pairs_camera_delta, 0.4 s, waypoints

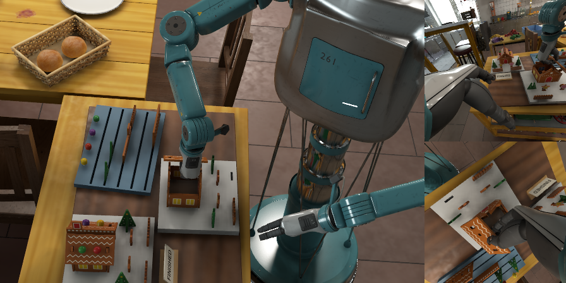R -74 54 1940, -24 -12 96, -5 99 11, 1, tips 15 39 125, 21 55 126, 4 56 125. L 176 210 1699, -27 23 94, 92 -23 32, 96, tips 15 12 123, 21 -106 124, 4 -106 125. Base. Camera 1624, 8 -67 -74

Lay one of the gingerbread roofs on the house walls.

R: position x=-1 y=+11 z=+3 rotation rx=+1.1 ry=+0.6 rz=-0.2 grip=-1 thumb thumb_x=+1 thumb_y=+13 thumb_z=-4 index index_x=-1 index_y=-8 index_z=-3 middle middle_x=+0 middle_y=-3 middle_z=-1 | L: position x=+0 y=+0 z=+0 | base forward=+0 left=+0 turn_left=+0.0
